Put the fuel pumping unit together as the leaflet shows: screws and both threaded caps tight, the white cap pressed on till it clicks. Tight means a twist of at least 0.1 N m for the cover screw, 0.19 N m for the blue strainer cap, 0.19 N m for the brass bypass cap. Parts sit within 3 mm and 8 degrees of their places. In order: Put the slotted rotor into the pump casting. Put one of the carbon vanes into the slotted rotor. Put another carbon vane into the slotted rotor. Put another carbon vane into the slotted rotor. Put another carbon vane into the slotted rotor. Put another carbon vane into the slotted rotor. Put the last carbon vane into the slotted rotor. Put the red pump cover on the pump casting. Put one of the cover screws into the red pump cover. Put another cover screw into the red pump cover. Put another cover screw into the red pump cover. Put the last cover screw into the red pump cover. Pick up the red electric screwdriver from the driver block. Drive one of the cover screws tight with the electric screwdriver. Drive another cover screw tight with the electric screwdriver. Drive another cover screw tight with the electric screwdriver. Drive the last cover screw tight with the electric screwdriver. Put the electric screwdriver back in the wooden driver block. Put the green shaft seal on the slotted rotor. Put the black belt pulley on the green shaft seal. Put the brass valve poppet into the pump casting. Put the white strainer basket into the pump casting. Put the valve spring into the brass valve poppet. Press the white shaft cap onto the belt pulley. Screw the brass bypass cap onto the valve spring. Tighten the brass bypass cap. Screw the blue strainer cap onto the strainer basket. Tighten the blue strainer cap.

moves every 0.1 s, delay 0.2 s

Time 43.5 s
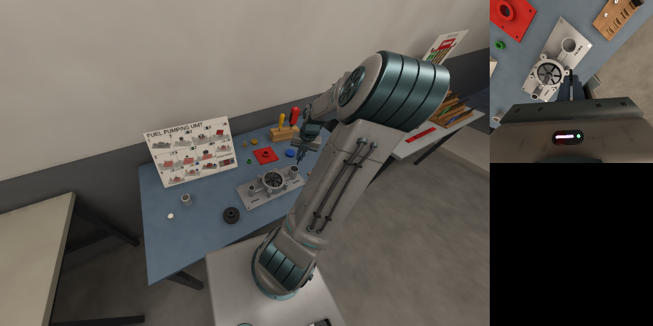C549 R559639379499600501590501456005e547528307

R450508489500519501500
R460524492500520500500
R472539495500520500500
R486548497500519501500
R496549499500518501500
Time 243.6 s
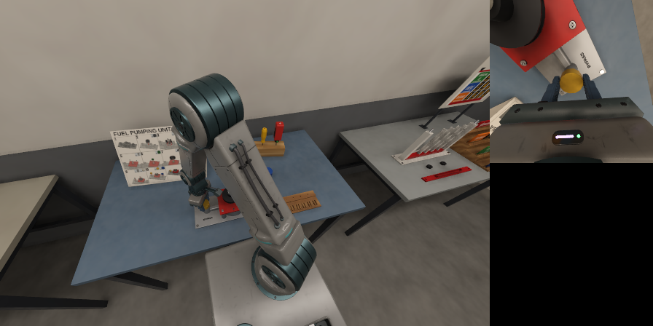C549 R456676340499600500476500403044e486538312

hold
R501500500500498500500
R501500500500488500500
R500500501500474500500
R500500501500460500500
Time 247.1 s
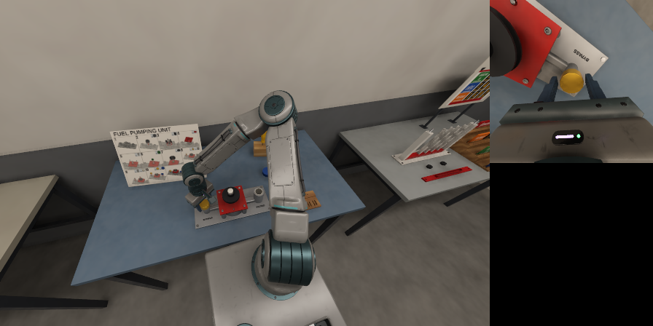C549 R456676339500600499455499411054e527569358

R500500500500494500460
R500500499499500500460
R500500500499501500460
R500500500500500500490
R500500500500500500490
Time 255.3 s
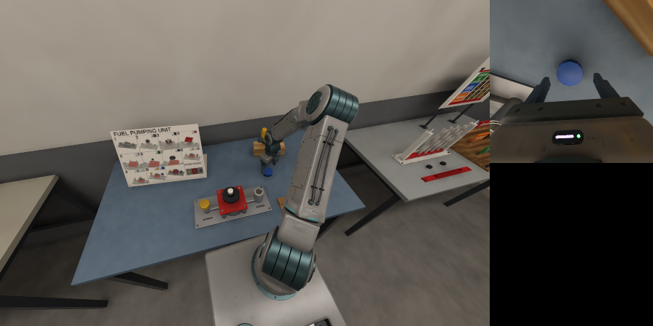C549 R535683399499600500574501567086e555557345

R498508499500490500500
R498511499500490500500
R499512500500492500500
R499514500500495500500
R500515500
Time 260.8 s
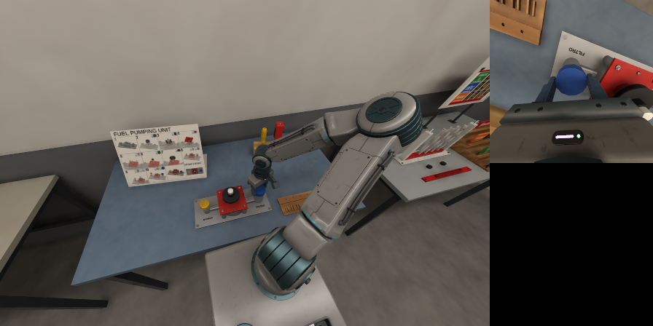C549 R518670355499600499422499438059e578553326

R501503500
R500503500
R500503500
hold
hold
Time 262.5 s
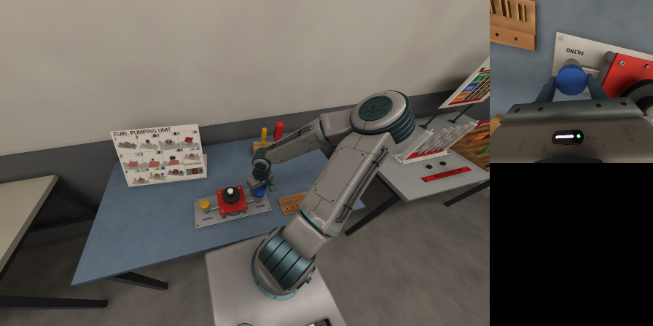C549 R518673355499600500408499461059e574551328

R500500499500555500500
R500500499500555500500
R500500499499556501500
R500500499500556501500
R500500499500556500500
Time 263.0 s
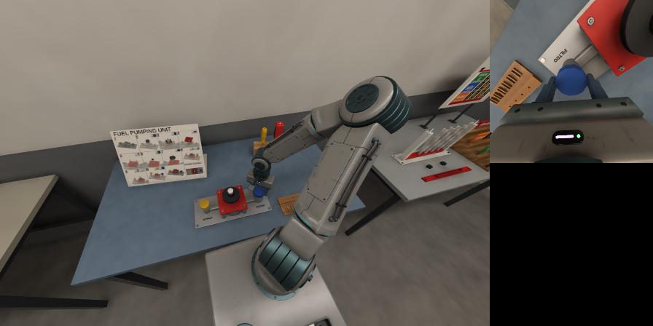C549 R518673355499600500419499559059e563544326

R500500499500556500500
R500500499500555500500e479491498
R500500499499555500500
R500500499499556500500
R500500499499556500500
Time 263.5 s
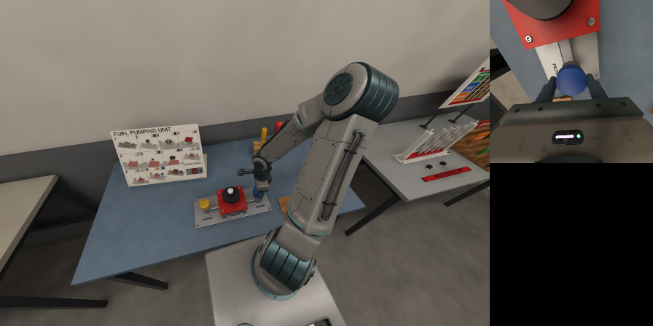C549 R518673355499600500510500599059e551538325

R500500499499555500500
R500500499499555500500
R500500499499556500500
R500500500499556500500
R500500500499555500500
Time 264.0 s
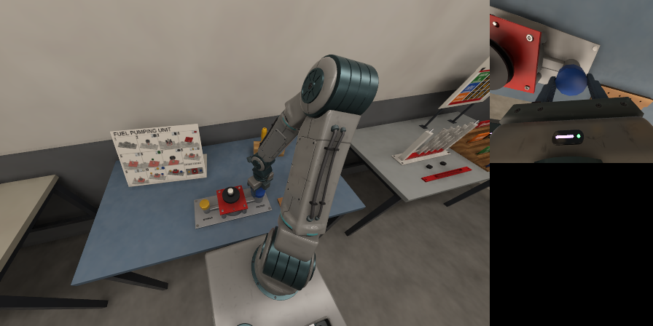C549 R519673355499600500591501541059e538534323

R500500500500555501500
R500500500500555500500e487499498
R500500500500555500500
R500500500500556500500
R500500500500556500500
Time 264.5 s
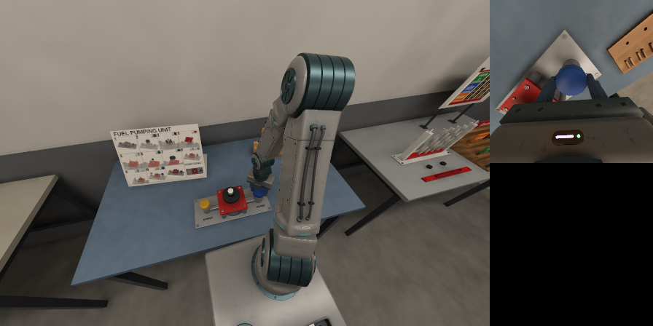C549 R519673355500600500581500441059e530533322

R500500500500555500500
R500500500500555500500
R500500500500555500500
R500500500500555500500
R501500500500553500500
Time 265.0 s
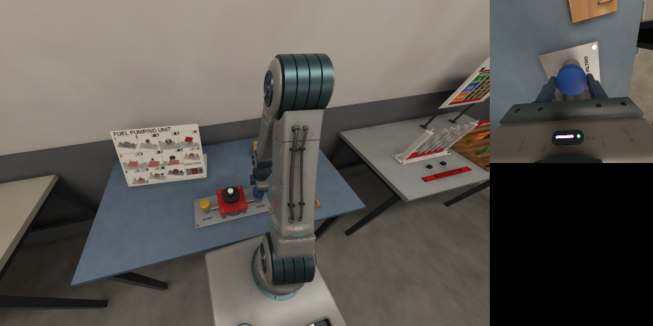C549 R519673356500600500489500401059e521533321

R501500500500544500500
R501500500500533500500
R501500500500519500500
hold
hold
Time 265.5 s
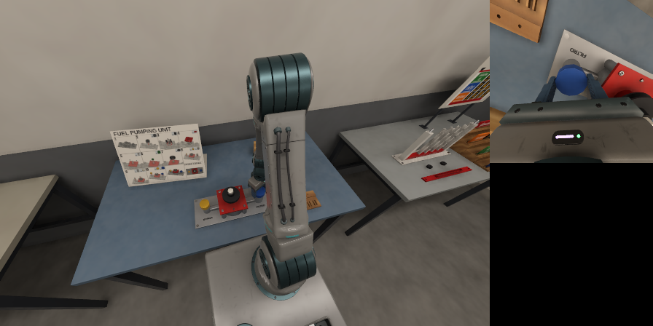C549 R519673356500600500421500439059e515533321

R500500500500499500514
R500500500500499500510
hold
hold
hold
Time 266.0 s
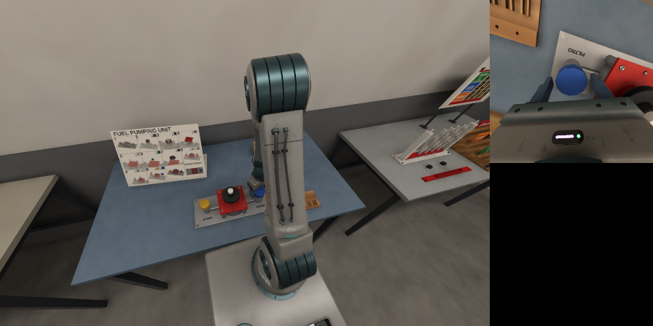C549 R519673356500600500419500441073e515533321

hold
hold
hold
R500500500500498500500
R501500500500487500500e507499501
R501500500500474500500
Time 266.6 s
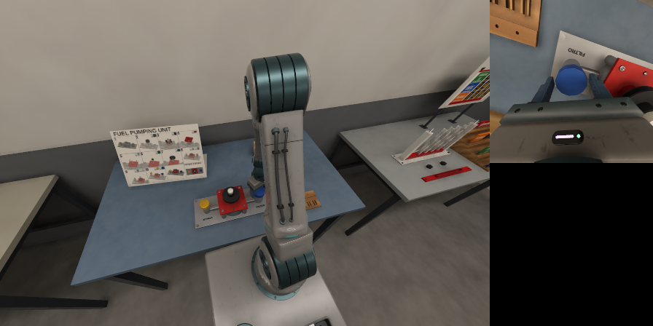C549 R519673356500600500420500440069e515533321

R501500500500461500500
R499500500500450500500
R499500500500446500500
R500500500500445500500
R500500500500445500500e519500502
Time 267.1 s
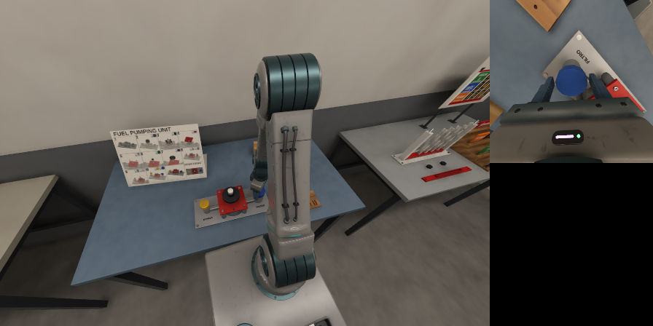C549 R519674356500600500474500403069e521533322

R500500500500445500500
R501500500500445500500
R500500499500445500500
R500500499500446500500
R500500500500446500500
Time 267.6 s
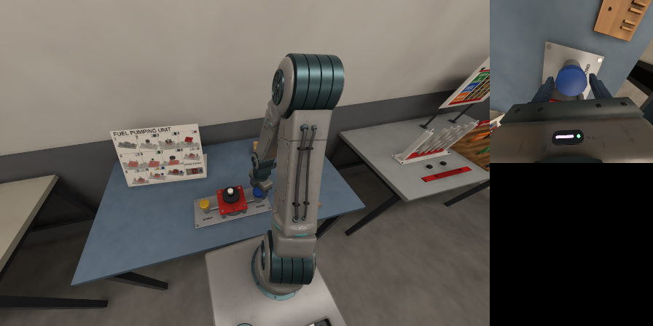C549 R519674356500600500570500429069e530533322

R500500500499445500500
R500500500499445500500e521504503
R500500500500445500500
R501500500500445500500
R500500500500445500500
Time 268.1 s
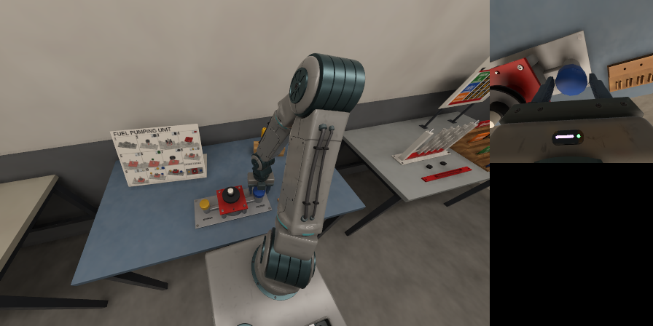C549 R519674355499600500597501524069e540535324

R500500500500445500500e523506503
R500500500500445500500
R500500500500445500500
R500500500500445500500
R500500500500445500500e525510503
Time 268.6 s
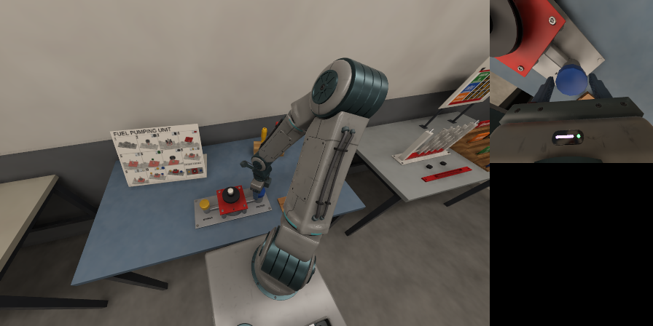C549 R518674355499600499528501596069e551538325

R500500500500445500500
R500500501500445501500
R500500500500445500500
R500500500500445500500e523514503
R500500500500445500500
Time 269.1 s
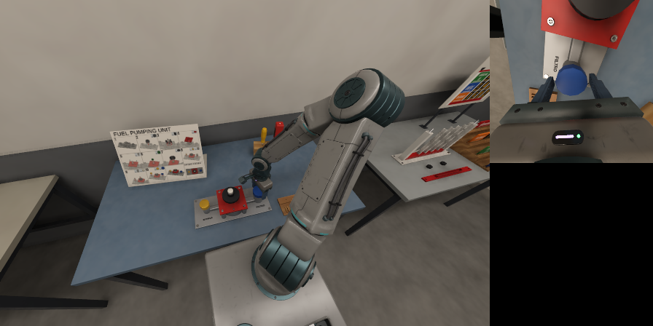C549 R518674355499600499431500573069e563544327

R500500500500445500500
R500500499500445500500e522516503
R500500500500447500500
R501501500500456500500
R500501500500467500500
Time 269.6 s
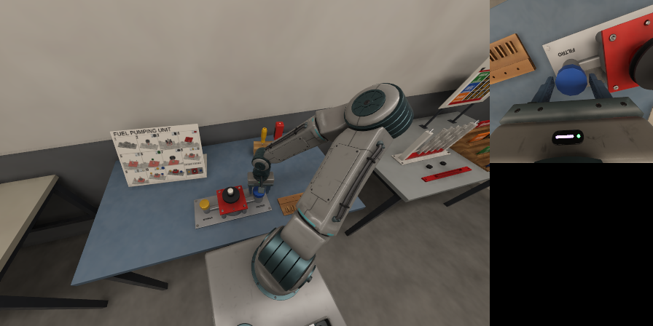C549 R518673355499600499403499478069e575552328

R499500500500481501500
R500499500500494500460
R500500500500500500460
R499500500500500500460
R500500500500500500490
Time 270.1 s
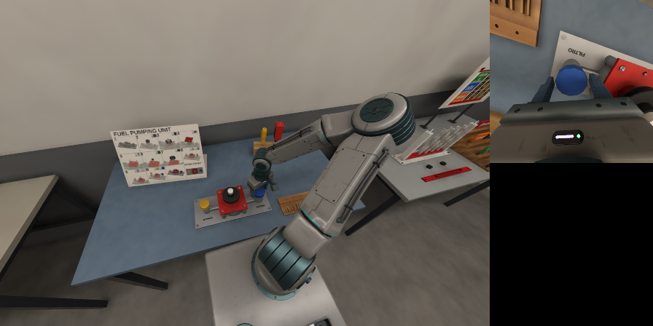C549 R518674355499600499420498440059e577555329

R500500500500500500490
R500500500500501500490
hold
R500500500500500500500
hold
hold
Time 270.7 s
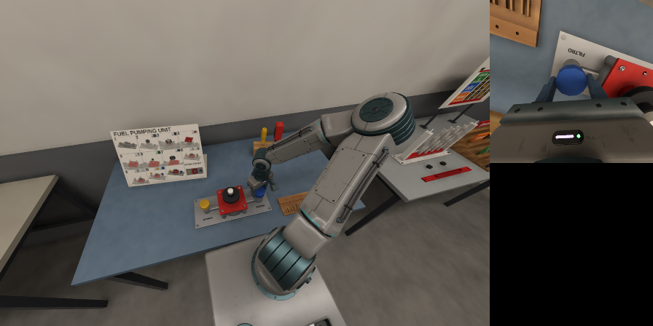C549 R518674355499600499420498441059e577554329

hold
R500500500500513500500e499499500
R500500500500527500500
R500501500500541500500
R500501500500550500500
R500501500500555500500
R500501500500556500500e481487497
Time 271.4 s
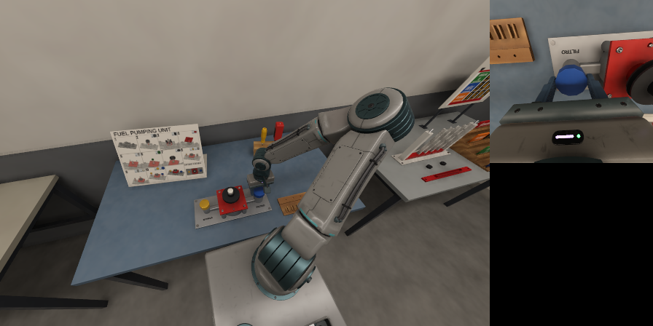C549 R518674355499600499400499493059e572550328

R500501500500556500500
R500501500500555500500
R500501500500555500500
R500501500500556500500
R501501500500556500500
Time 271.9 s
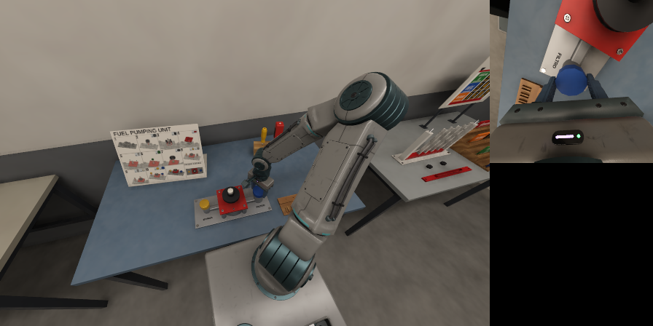C549 R518673355499600500444500583059e560542326

R501501500499555500500
R501501500499555500500e480492499
R500501499500556500500
R500501499499556500500
R500500499499556500500
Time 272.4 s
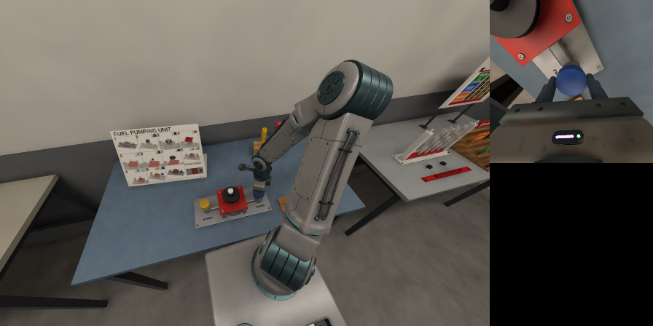C549 R518674355499600500544501590059e548537325

R500500499499555500500e483496499
R500500499499555500500
R500500499499556500500
R500500499499556500500
R500500499500555500500
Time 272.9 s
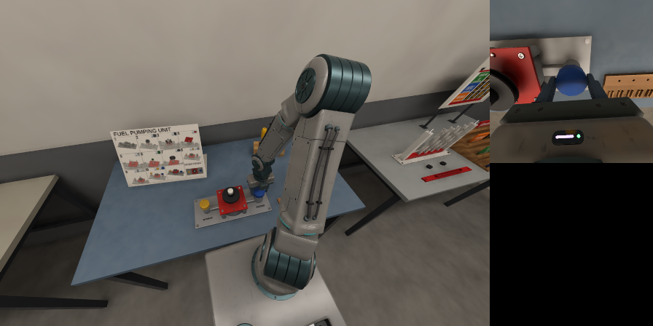C549 R519674355499600500600501507059e537534324

R500500499500555500500
R500500499500555500500
R500500500500556501500
R500500500500556501500e489500499
R500500500500555500500
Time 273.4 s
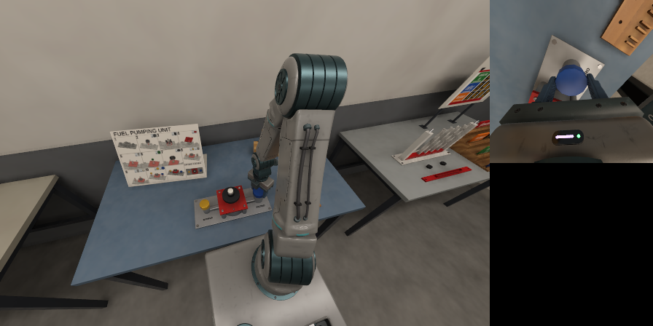C549 R519674355500600500556500417059e527533323

R500500500500555500500
R500501500500555500500
R500501500500555500500
R500500500500554500500
R500500500500545500500
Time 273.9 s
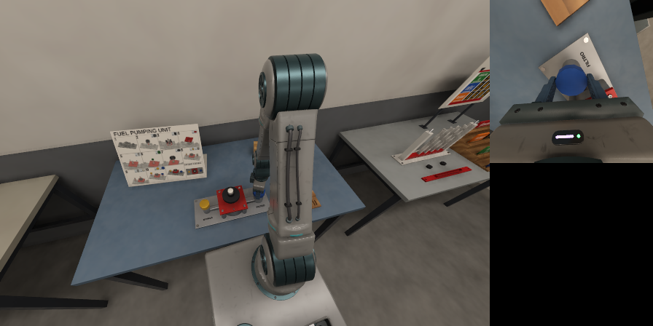C549 R519674356500600500456500410059e519533322

R500500500500533500500
R500500500500518500500
hold
hold
R500500500500500500514
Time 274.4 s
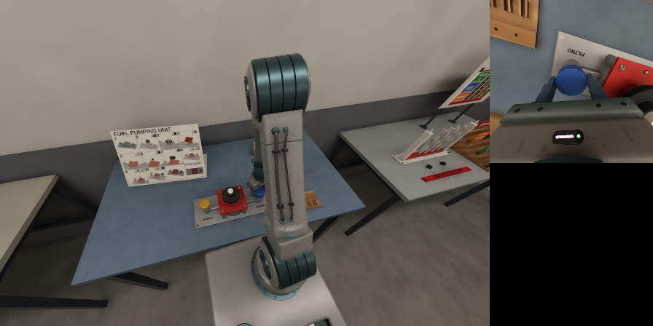C549 R519674356500600500417500444059e515534321

R500500500500500500510
hold
hold
R500500500500498500500e504500501
R500500500500487500500e507500501
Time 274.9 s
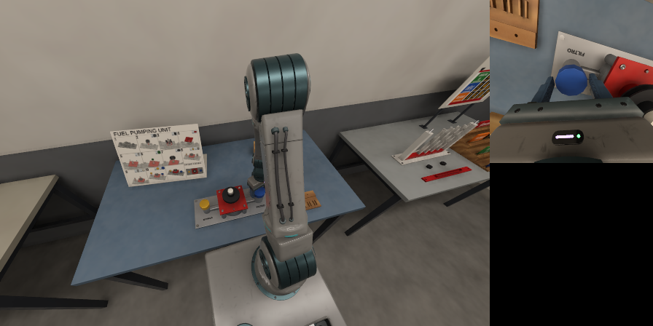C549 R519674356500600500417500444069e515534321

R501500500500474500500
R501500500500460500500
R500500500500450500500
R500500500500446500500
R500500500500445500500
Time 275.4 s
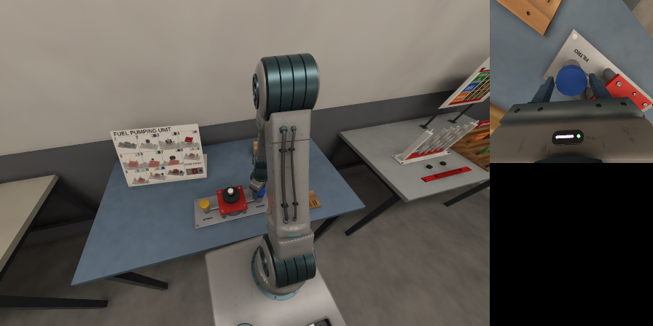C549 R519674356500600500461500408069e520533322

R500500500500445500500e518500502
R500500500500445500500
R500500500500445500500
R500500499500445500500
R500500499500445500500
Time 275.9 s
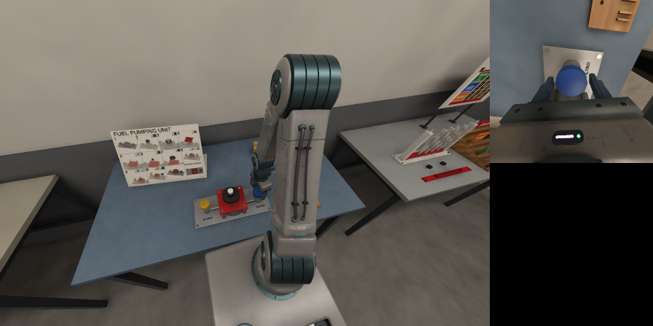C549 R519674356500600500560501420069e528533323

R500500500500445500500
R500500500500446500500e520503503
R500500500500446500500
R501500500500445500500
R500500500500445500500
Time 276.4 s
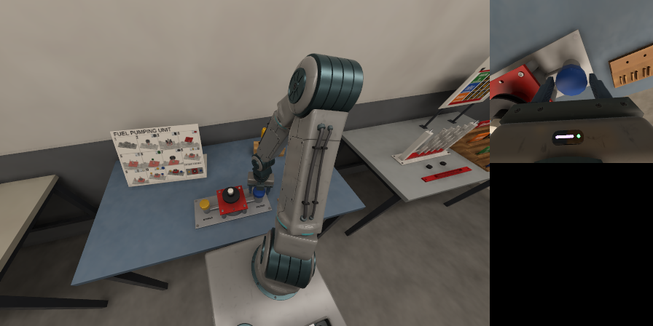C549 R519674355499600500599501511069e538535324

R500500500500445500500
R500500500500445500500e522507503
R500500500500445500500
R500500501500445500500
R500500500500445500500e523509503
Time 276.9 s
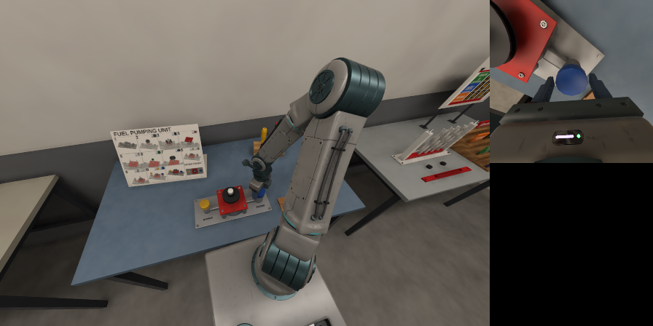C549 R519674355499600499541501591069e549538325

R500500500500445500500
R500500500500445500500
R500500500501445500500e523512502
R500500500501445500500
R500500500500445500500
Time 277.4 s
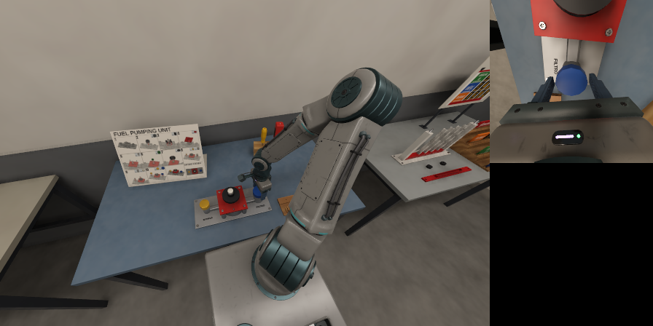C549 R518674355499600499442500581069e561543327

R500500500500445500500e523515503
R500500500500445500500
R500500500500445500500
R499501500500447500500e519516503
R500501500500456500500
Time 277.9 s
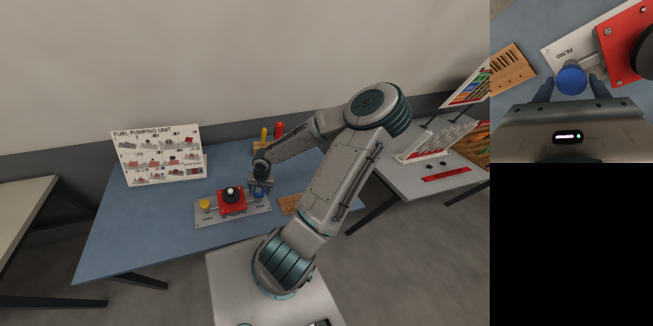C549 R518674355499600499400499491069e573551328

R500500500500467500500
R500499500500481500500
R500500500500494500460
R500500500500500500460
R500500500500500500460
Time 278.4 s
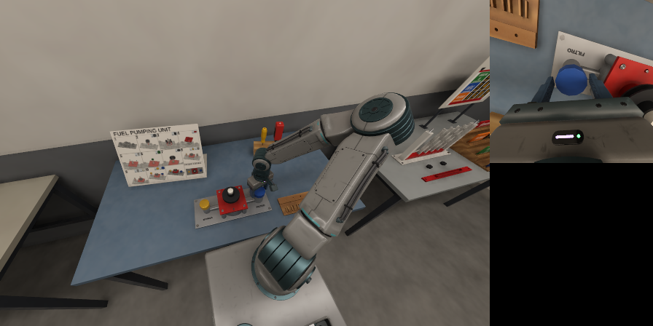C549 R518674355499600499418499443062e578555329

R500500500500500500490
R500500500500500500490
R500500500500500500490
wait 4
R500500500500513500500
R500500500500528500500e494494499
R500500500500541500500
R500500500500550500500
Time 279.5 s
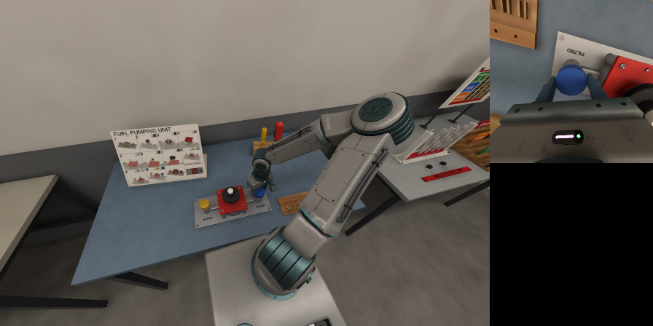C549 R518674355499600499411499454059e576554329

R500500500500554500500
R500500500500556500500e481486498
R500500500500556500500
R500500500500555500500
R500500500500555500500
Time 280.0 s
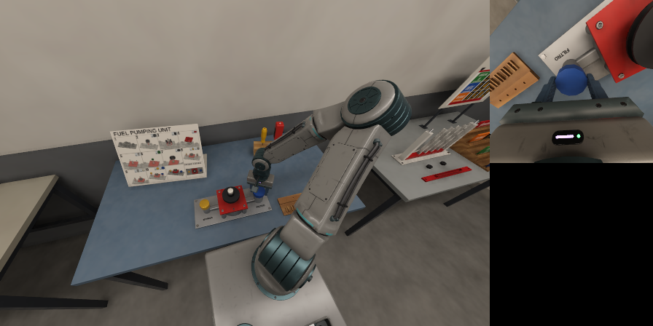C549 R518674355499600499412499547059e566546328

R500500500500556500500
R500500500500556500500
R500500500500556500500
R500500500500555500500e481492497
R500500500500555500500
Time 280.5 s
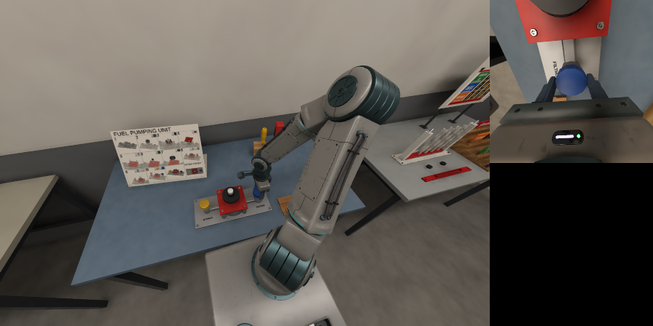C549 R518674355499600499496501600059e553539326

R500500500500556500500
R500500500500556500500
R500500500499555500500
R500500500499555500500
R500500500500555500500
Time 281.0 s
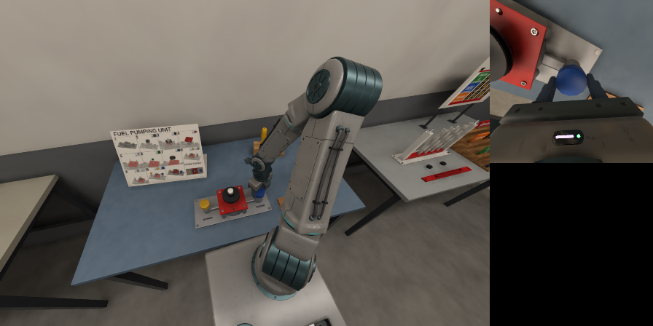C549 R519674355499600500585501553059e541536325

R500500500500555500500
R500500500500556500500
R500500500500556500500
R500500500500555500500
R500500500500555500500e488499499
